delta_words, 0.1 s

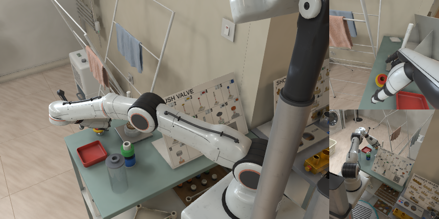R -337 958 1122, -15 87 48, 93 -4 36, 96, tips 21 -13 176, 22 147 177, 9 62 105, -14 57 94, -31 56 84. Base. Camera 1035, -2 62 78, 100 3 0

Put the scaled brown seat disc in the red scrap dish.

R right 2 up 37 near 1 cw 1 close 18t500514501i500489501m500500500r500499499l501501500 B500500500
